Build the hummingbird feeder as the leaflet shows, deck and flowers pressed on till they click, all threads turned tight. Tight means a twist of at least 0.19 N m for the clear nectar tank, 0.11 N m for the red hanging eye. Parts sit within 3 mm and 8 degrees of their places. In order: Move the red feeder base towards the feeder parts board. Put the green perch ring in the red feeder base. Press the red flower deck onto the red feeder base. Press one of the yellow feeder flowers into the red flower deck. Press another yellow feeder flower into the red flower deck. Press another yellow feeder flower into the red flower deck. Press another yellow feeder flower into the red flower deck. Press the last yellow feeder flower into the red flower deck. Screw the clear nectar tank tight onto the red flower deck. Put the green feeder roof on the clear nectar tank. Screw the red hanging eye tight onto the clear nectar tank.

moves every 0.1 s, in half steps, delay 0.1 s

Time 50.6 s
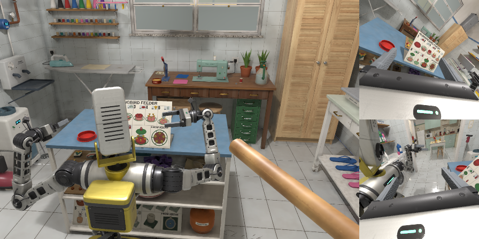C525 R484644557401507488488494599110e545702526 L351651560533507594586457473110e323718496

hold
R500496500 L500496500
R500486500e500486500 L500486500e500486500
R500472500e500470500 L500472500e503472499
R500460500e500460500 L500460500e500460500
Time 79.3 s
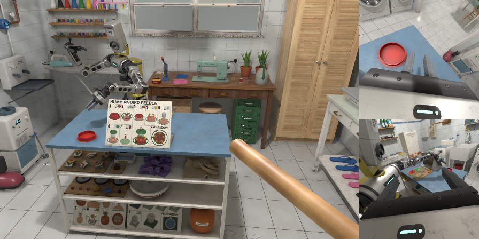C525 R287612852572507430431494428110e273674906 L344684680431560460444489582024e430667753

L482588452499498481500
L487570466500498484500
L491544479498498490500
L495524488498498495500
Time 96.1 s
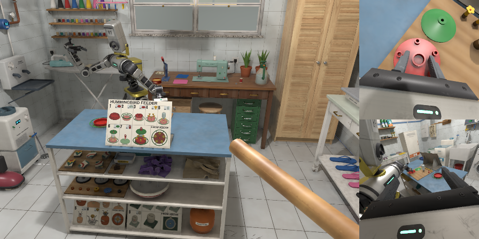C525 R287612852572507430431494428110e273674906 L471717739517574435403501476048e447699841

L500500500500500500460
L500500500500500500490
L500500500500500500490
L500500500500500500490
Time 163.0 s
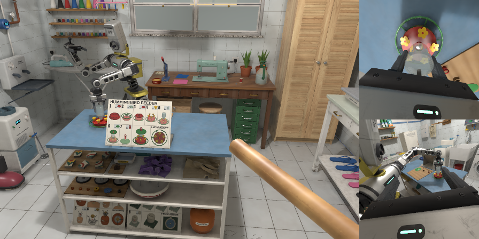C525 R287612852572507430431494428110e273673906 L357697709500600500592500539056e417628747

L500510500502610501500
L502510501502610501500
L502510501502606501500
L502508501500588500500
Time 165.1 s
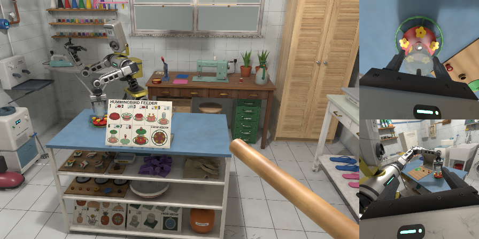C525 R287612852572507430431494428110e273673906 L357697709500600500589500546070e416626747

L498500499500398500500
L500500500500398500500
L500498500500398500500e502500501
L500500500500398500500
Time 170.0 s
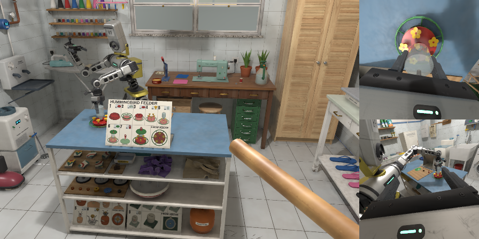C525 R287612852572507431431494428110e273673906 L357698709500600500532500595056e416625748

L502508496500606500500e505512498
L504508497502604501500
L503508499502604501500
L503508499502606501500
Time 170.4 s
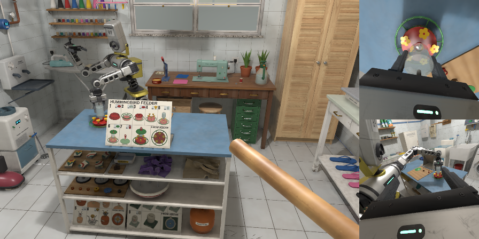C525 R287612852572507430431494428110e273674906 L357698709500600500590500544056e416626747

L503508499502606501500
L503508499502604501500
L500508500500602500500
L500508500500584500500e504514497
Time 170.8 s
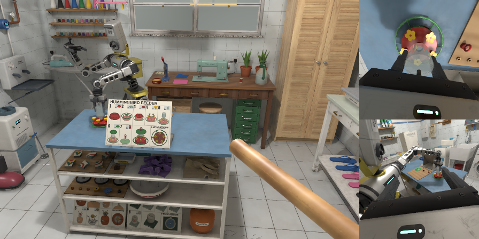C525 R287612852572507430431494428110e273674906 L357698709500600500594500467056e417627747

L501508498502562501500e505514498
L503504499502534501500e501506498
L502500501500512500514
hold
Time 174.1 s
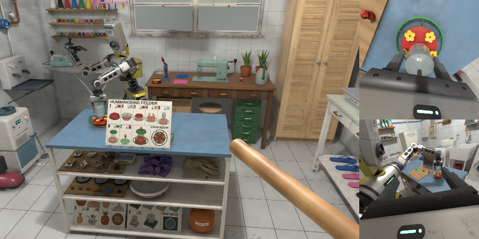C525 R287612852572507431431494428110e273674906 L358698709500600500408500460070e413619749

L500500500500436500500
L500500500500460500500
L499500502500480500500
L500500500
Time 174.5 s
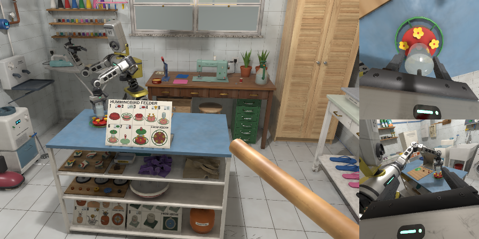C525 R287612852572507431431494428110e273674906 L357698709500600500433500426070e411616750

hold
L500500500500500500460
L500500500500500500460
L500500500500500500460
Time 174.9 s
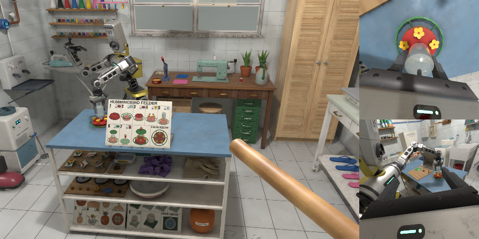C525 R287612852572507431431494428110e273673906 L357698709500600500435500424056e410616750

L500500500500500500490
L500502500500500500490
L500508500500500500490
L500516500
Le503514495
L502518501
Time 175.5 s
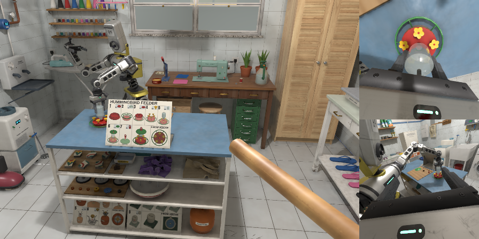C525 R287612852572507431431494428110e273673906 L357698709501600499435500424056e410616750

hold
hold
hold
hold
L502520501502544501500
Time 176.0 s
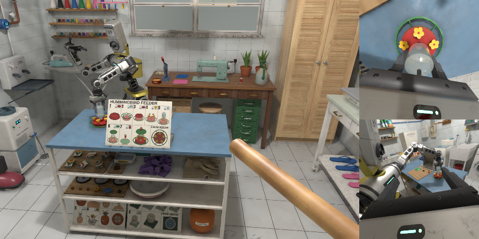C525 R287612852572507430431494428110e273674906 L357698709500600499435500424056e411617749

L500520500502590501500
L502522501500606500500
L502524501500608500500
L503524499500608500500
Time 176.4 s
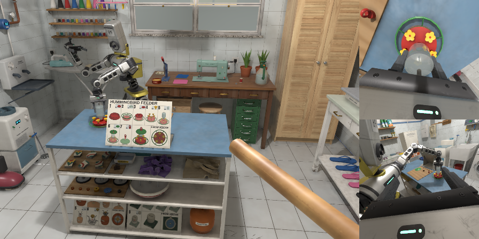C525 R287612852572507430431494428110e273674906 L357698709500600499403500478056e412619749

L503524499500608500500
L503524499500608500500
L503524499500606500500e510522494
L503524499500606500500e510524494
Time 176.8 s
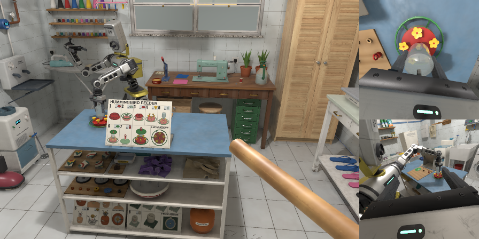C525 R287612852572507430431494428110e273674906 L357698709500600499417500555056e413621748

L503524499500606500500
L503524499500594500500
L503524499500578500500
L503524499500564500500
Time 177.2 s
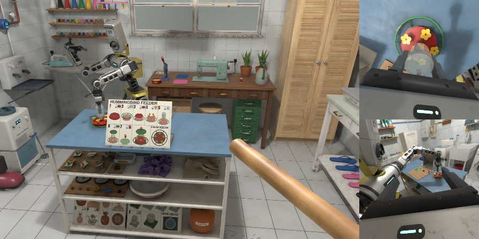C525 R287612852572507430431494428110e273674906 L357698709500600500475500597056e415624748

L503524499500554500500
L503524499500542500500
L505524498500532500500
L505524498500524500500
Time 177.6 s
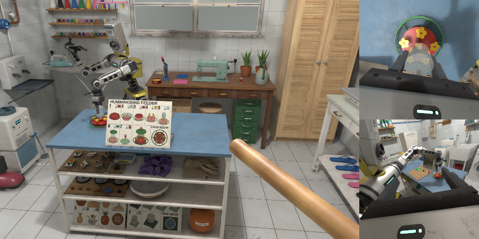C525 R287612852572507430431494428110e273674906 L357698709499600500510500600056e415624747

L505524498500518500500
L505524498500512500500
hold
hold
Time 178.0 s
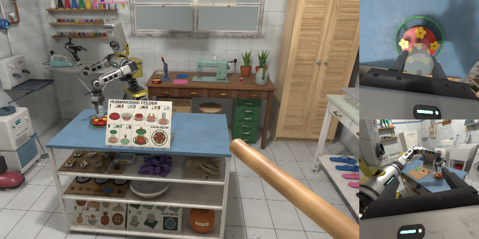C525 R287612852572507430431494428110e273674906 L357698709499600500519500598056e415625747

L505514498
L505506498
L505502498
hold
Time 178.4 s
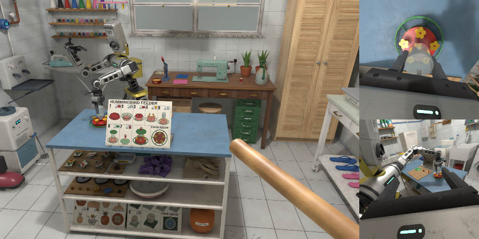C525 R287612852572507430431494428110e273674906 L357698709500600500520500598056e415625748

L500500500
L500500500
hold
hold
L500500500500500500514
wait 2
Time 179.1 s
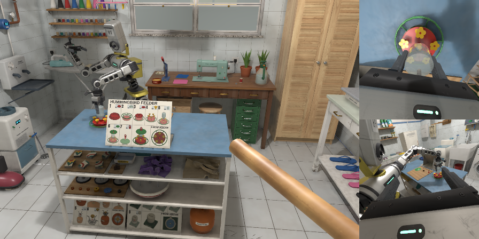C525 R287612852572507431431494428110e273673906 L358698709500600500521500598061e416625748

hold
L500482500
L500452500e510494503
L504436500499498502500
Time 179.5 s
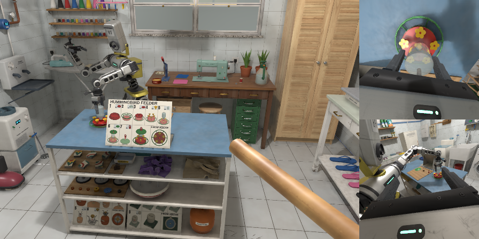C525 R287612852572507431431494428110e273673906 L358697709500600500521500598070e416624748

L514442499498492504500
L535458498494484506486
L563474497492474511500
L581488498491468513473
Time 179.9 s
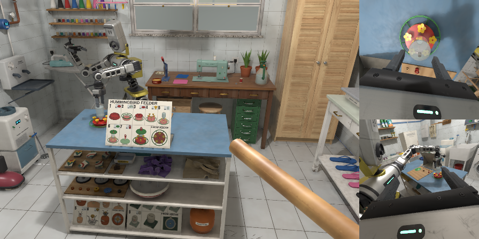C525 R286612852572507431431494428110e274673906 L361684709497600497514503599070e423624750

L583498497492468516500
L582502496490468515491e552666530
L583508497491466513500e531644539
L590512498491464513500e533602549
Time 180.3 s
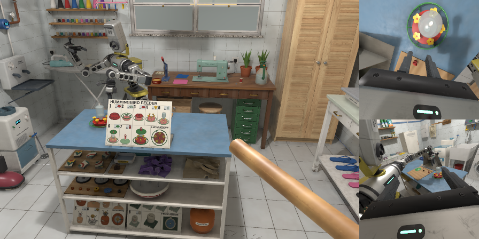C525 R287612852572507431431494428110e273674906 L379682708486598488490511599034e441653755

L590512496491466513500e542568557
L590514496491466513500e549544560
L589516495491466513500e552532564
L589518495491466513500e540534562
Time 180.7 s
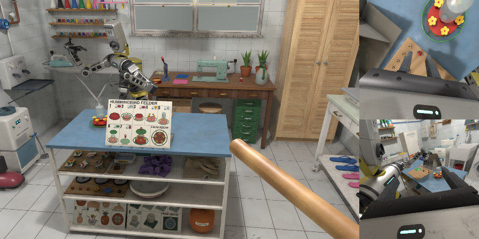C525 R287612852572507431431494428110e273673906 L398685708479595476463515592034e449671767

L587518494491466513500
L586520496491466513500
L585522498490468515500
L585524498488468514500
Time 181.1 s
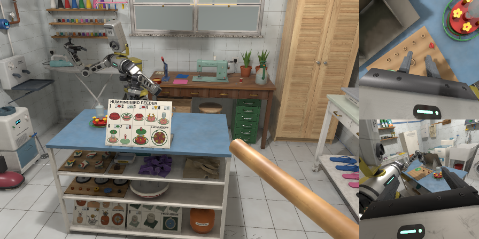C525 R287612852572507431431494428110e273673906 L417689707477590464439515577034e455680781

L585526498490466515500
L585528498491466513500
L584530500491466513500
L583530501490466515500
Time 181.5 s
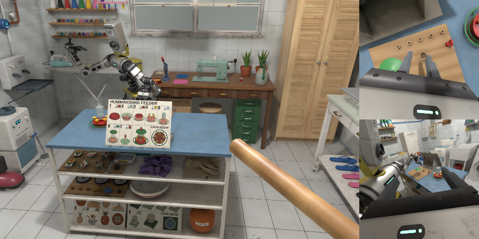C525 R287612852572507431431494428110e273673906 L436695707478584451420513558034e456689793

L583532501490466515500
L582534503490468515500
L580536507490468515500
L569532507492470511500
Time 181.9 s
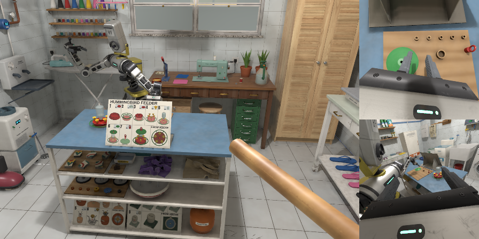C525 R287612852572507431431494428110e273673906 L455702708482577439406506535034e453695802

L549524506494478508500e483520516
L529514504495488504500
L514508503498494504500
hold
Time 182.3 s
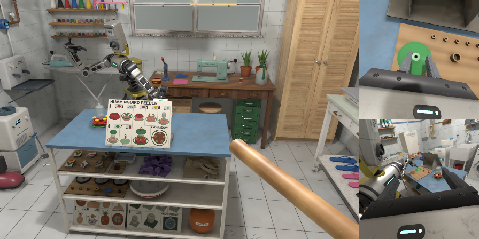C525 R287612852572507430431494428110e273674906 L466707709488573433402501519034e450699806

L502500501
hold
L500500500
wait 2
L499510488
L498520478
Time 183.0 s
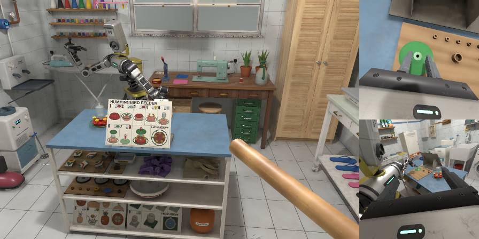C525 R287612852572507430431494428110e273673906 L467707709488573432402500518034e450700807

L497526480
L498528487
L498524495
L498518499
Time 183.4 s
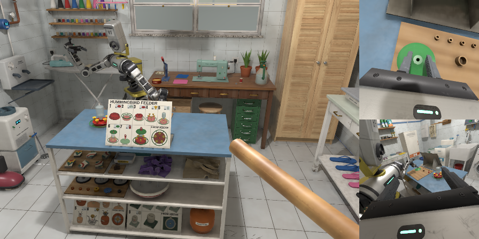C525 R287612852572507430431494428110e273673906 L467713705488573432402500518034e449700805

L500508500
hold
hold
L500500500500498500466
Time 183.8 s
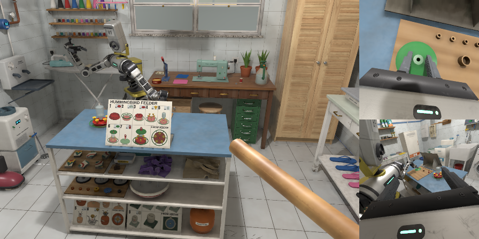C525 R287612852572507431431494428110e273674906 L466715705488573432402500518034e449701805

hold
hold
hold
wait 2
L493478501501502498500
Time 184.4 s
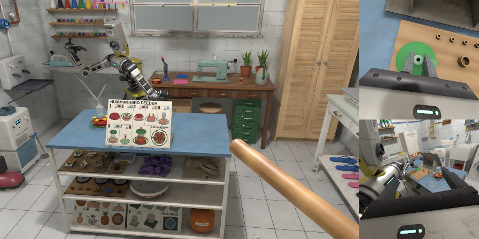C525 R287612852572507430431494428110e273674906 L466715705488572432401500517024e448701805

L481452501501504498500
L456432502500508500500
L431428502499512502500e502492479
L416430500500512500500
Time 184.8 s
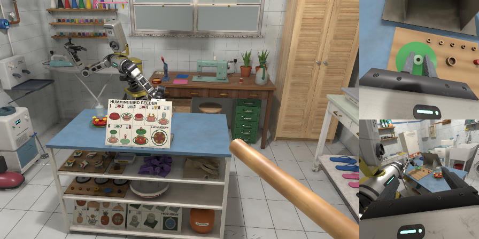C525 R287612852572507431431494428110e273674906 L459704706486573433402500521024e450699804

L411436500500512500500
L408440503500512500500
L403442503500512500500
L402446502500512500500
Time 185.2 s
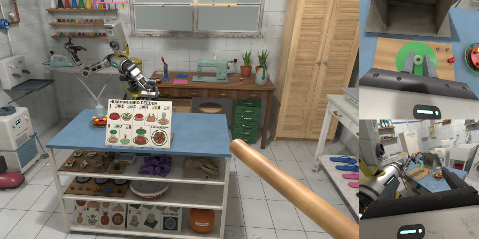C525 R287612852572507431431494428110e273674906 L439690706480573434404501530024e451697798

L402450502501512503500
L402454502501512503500
L399458503500512500500
L396462504500514500500
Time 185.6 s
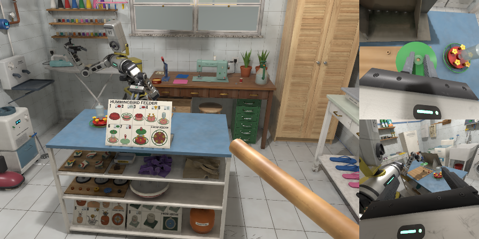C525 R287612852572507430431494428110e273673906 L417679706474573436407500538024e450692788

L394466503500514500500
L394474503499512502500
L398482504499510502500
L419492502500508500500
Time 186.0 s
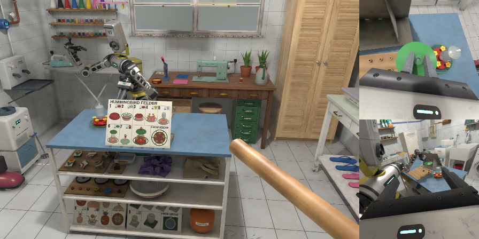C525 R287612852572507430431494428110e273673906 L394672706469573439411500546024e448685776

L445500500500508500500
L470502500
L488500501
L496500500
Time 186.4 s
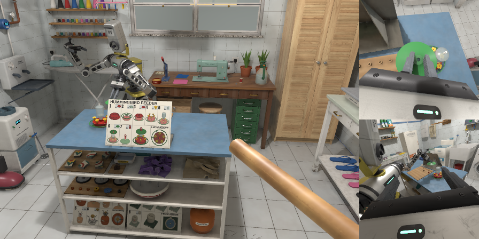C525 R287612852572507430431494428110e273674906 L383672707466573440413501550024e446680770

hold
hold
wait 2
L479500500
L453502502
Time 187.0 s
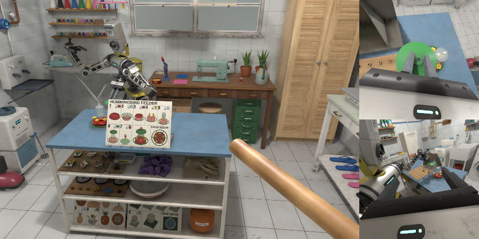C525 R287612852572507430431494428110e273674906 L383672707466573440413501550024e446680770

L430502504
L415502502
L418504501
L428506503
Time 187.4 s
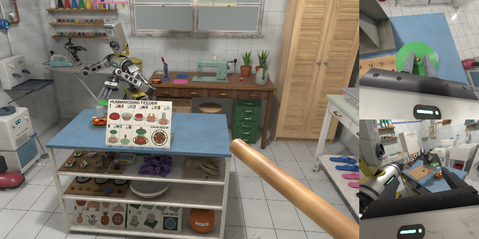C525 R287612852572507430431494428110e273674906 L369672707467573440413501550024e443671763

L449512502
L470518502
L486520501
L495520502
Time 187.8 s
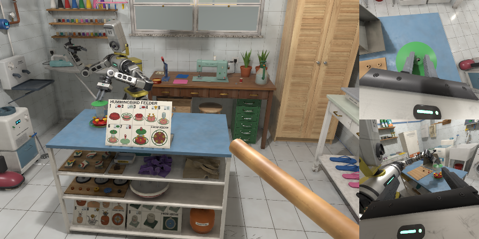C525 R287612852572507430431494428110e273674906 L357675707467573440413501550024e441661757

L499522502
L500520500
L500518500
L500518500
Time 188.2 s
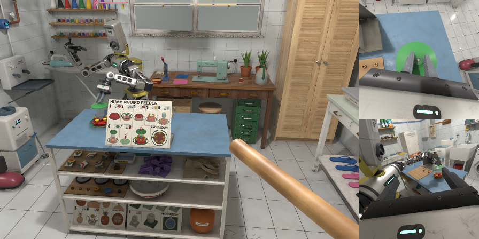C525 R287612852572507431431494428110e273674906 L357680707466573440413501550024e441662758

L500516500
L500510500
hold
L500504500
